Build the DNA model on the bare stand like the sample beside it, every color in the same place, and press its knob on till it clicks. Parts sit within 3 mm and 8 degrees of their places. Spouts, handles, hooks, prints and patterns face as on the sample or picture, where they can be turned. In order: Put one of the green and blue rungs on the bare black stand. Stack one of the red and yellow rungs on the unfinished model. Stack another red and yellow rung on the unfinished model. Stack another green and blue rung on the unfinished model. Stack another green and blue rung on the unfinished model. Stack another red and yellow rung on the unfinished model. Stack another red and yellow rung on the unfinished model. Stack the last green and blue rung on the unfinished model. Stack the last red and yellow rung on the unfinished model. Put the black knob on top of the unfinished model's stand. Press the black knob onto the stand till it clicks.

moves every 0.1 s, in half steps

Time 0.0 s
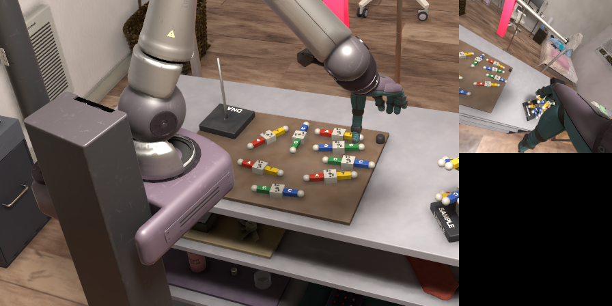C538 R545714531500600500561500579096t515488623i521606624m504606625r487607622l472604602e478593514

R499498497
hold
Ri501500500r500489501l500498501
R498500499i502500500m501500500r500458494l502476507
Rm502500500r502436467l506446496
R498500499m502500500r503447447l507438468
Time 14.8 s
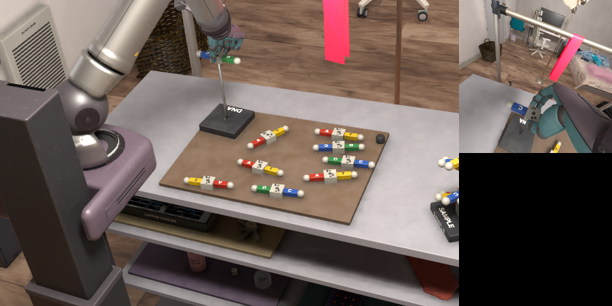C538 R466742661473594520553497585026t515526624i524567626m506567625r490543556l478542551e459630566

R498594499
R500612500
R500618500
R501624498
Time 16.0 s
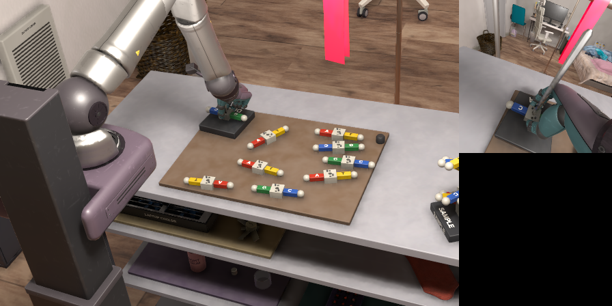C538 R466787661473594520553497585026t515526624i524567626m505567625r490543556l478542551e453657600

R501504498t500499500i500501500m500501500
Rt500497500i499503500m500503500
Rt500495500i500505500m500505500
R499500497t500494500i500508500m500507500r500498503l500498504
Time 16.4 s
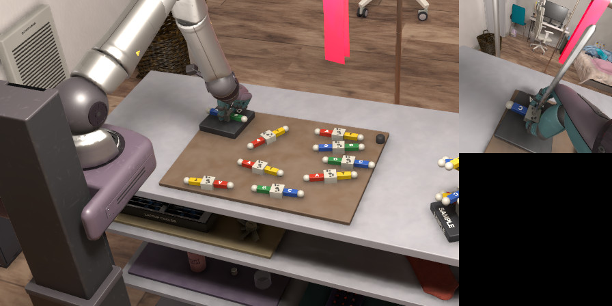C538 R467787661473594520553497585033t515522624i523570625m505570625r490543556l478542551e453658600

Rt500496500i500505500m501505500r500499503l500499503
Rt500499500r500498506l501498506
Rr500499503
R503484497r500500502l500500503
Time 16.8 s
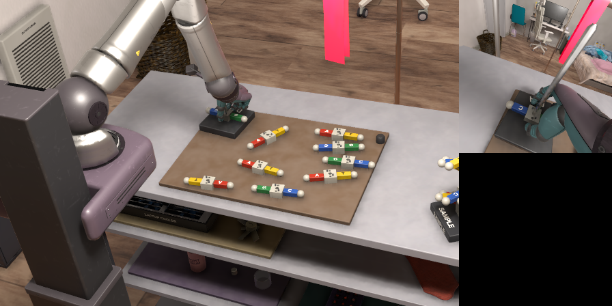C538 R466787661473594520553497585041t515519624i523575626m506575625r490541562l478539557e453658600

R507460494r500500502l500500502e497470484
R519440477500498500500
R535432451500496500500r500500502
R536444422500492500500r500500502l501500501
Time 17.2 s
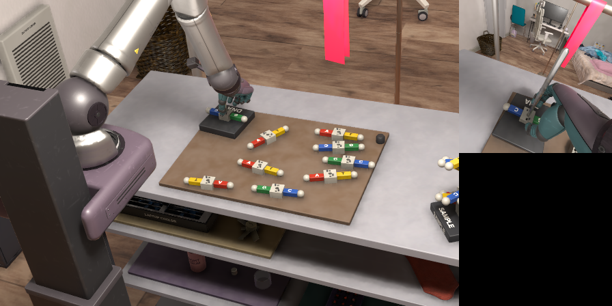C538 R469780659473594519552497585041t515519624i523575626m506575625r490541563l478539558e454651595

R517464393500490500500l501500501
R488484378498488499500
R465496372498486499500r500499501
R455502370498486499500
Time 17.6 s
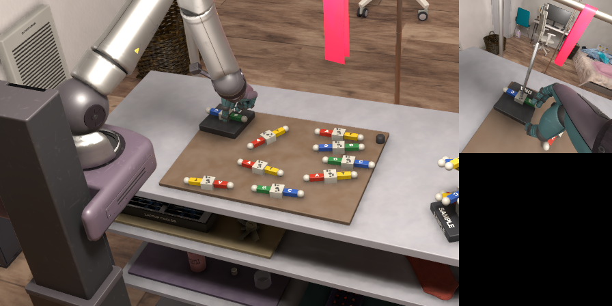C538 R470776640473595517547498588041t515519624i523575626m506575625r490541565l479539559e458644586

R450504370497486501500r500499501
R450506370497486501500
R450506372497486501500
R452508371497486501500
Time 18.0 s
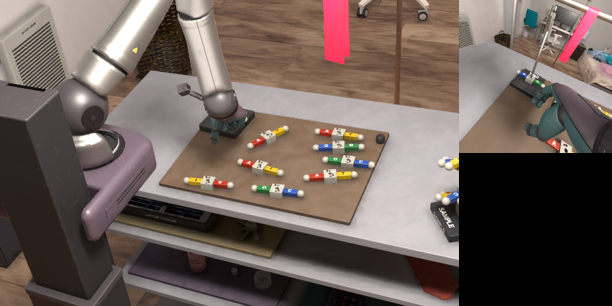C538 R462777619472595514540499592041t515519624i523575626m506575625r490540566l479539559e460642581

R455512370498486499500e526510476
R460520378498488499500e533524480
R468532396498490499500
R476534427
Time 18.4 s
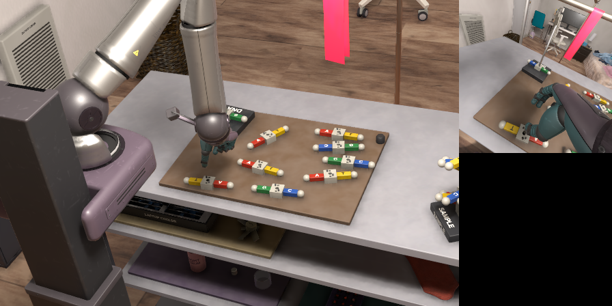C538 R455779599471595511533499594041t515519624i523575626m506575625r490540566l479539559e465645577

R488526459499496502500
hold
hold
hold
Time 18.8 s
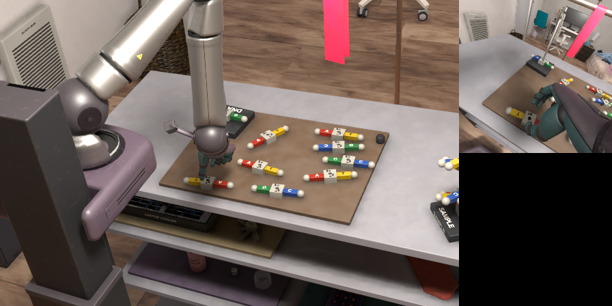C538 R454783594470595510532500595041t515519624i523575626m506575625r490540566l479539559e469649576

hold
R499520497
R499540497
R499550497
R499546497t500505500i500495500m500496500
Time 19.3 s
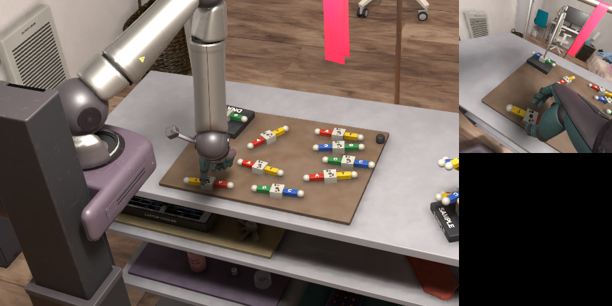C538 R454788594470595510532500595041t515519624i523575626m506575625r490540566l479539559e471654578

R499534497
R499522497t500505500i500495500m500496500
R498512499t500504500i500495500m500496500
Rt500504500i500494500m500496500
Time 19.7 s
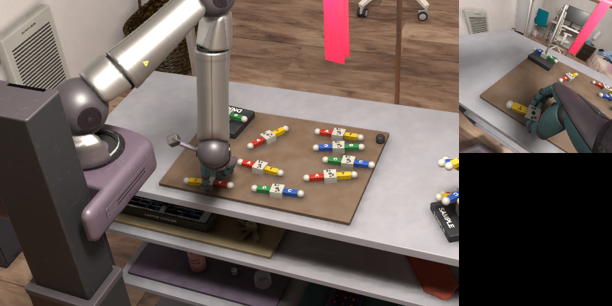C538 R454792594470595510532500595030t515524624i523569626m506570625r490540566l479539559e473659579

Rt500501500i500499500m500496500
R499500497t500502499i500498499m500499500
Rt501509498i500495499m500497499r500501498l500500499
Rt501516496i499492498m500495498r500500497l500500497
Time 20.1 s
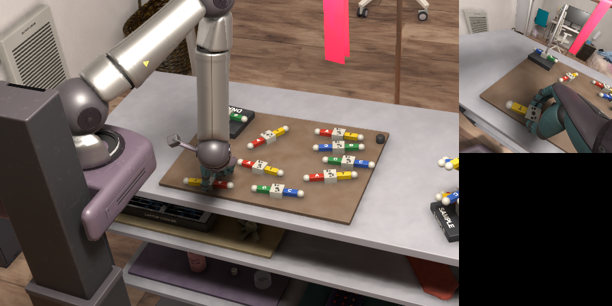C538 R454793594470595510532500595028t515525624i524568625m506568625r490540566l479539559e473660579

Rt501518496i499491498m500493498l501500497
R500496500i499491497m499492497r500500497
R499476502i499490497r500500497l501501498
R501452509500498500500l500500498
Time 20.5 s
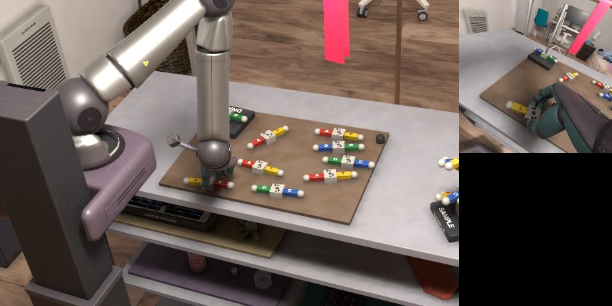C538 R454792594470595510532500595026t515526624i524567625m506568625r490540562l479539556e473659579

R505422527500494500500t502517495r500500497l500500498
R508404548500490500500m500493498l500500498
R513396573500486500500
R518398590500484500500r500501498l500501498
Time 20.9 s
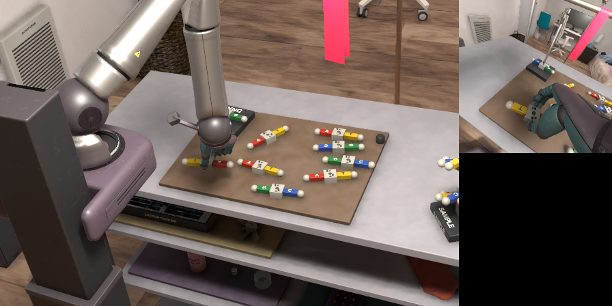C538 R455778601470595509528500596026t515526624i524567625m506568625r490540559l479540554e464643577

R519402603500482500500
R521404608501482498500
R519404608501480498500r500501498l500501499
R519402608500480500500
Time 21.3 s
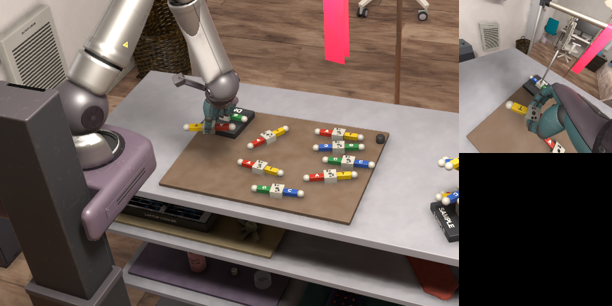C538 R458763618470595506517500599026t515526624i524567625m506568625r490541557l478541552e452630576

R518400605500480500500
R518400605500480500500t503517496r499501499l500501499
R519400603500480500500
R518402605500480500500
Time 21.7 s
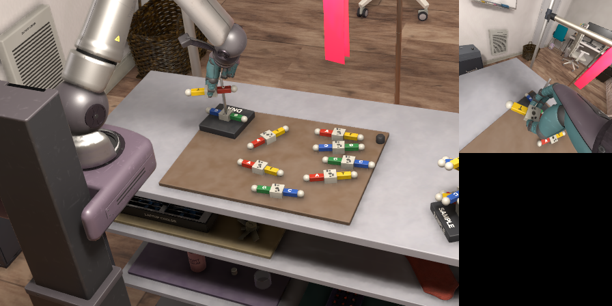C538 R461747635469595502505500600026t515526624i524567625m506568625r490542556l478542551e442624577

R519410610500482500500
R519426614500482500500
R518462605502484501500
R518498590502488501500
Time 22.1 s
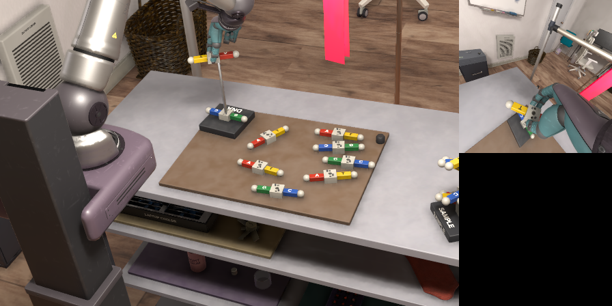C538 R465734654469595498495500600026t515526624i524567625m506568625r490542556l478542551e438626583

R511516557502492501500
hold
R502504507
hold
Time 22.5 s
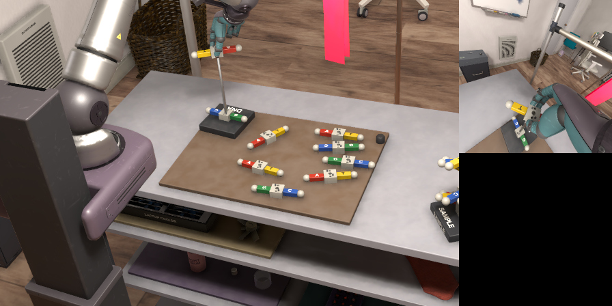C538 R466736661469595498491500600026t515526624i524567625m506568625r490542556l478542551e440631588

hold
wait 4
R501498496
hold
hold
